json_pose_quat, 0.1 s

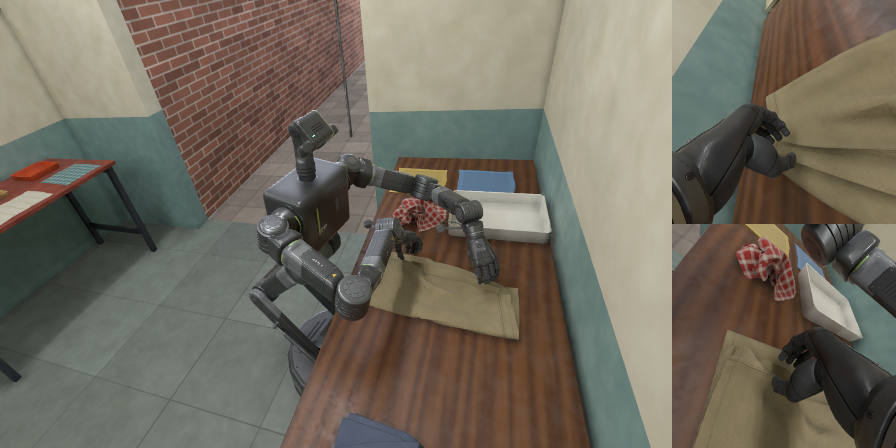R 315 129 67, 5 1 -100, 13 99 1, 29, tips 16 27 123, 21 70 125, 4 73 125, -12 72 122, -28 74 109. L 584 126 66, 14 5 -99, -57 82 -3, 29, tips 15 -27 124, 21 -71 125, 4 -72 125, -12 -72 122, -28 -74 109. Base. Camera 761 -824 986, -50 64 -58, 83 54 -13
{"right": {"position": [0.315, 0.129, 0.067], "rotation": [0.026, 0.067, 0.997, 0.005], "gripper": 0.029, "thumb": [0.016, 0.027, 0.123], "index": [0.021, 0.070, 0.125], "middle": [0.004, 0.073, 0.125], "ring": [-0.012, 0.072, 0.122], "little": [-0.028, 0.074, 0.109]}, "left": {"position": [0.584, 0.126, 0.066], "rotation": [0.073, -0.298, 0.952, 0.005], "gripper": 0.029, "thumb": [0.015, -0.027, 0.124], "index": [0.021, -0.071, 0.125], "middle": [0.004, -0.072, 0.125], "ring": [-0.012, -0.072, 0.122], "little": [-0.028, -0.074, 0.109]}, "base": [0.000, 0.000, 0.000]}

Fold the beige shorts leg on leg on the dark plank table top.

{"right": {"position": [0.318, 0.123, 0.041], "rotation": [0.025, 0.067, 0.997, 0.009], "gripper": 0.034, "thumb": [0.015, 0.022, 0.125], "index": [0.021, 0.071, 0.125], "middle": [0.004, 0.071, 0.126], "little": [-0.027, 0.074, 0.109]}, "left": {"position": [0.581, 0.122, 0.042], "gripper": 0.034, "thumb": [0.015, -0.022, 0.125], "index": [0.021, -0.071, 0.126], "middle": [0.004, -0.071, 0.126], "ring": [-0.012, -0.071, 0.122], "little": [-0.028, -0.074, 0.110]}}
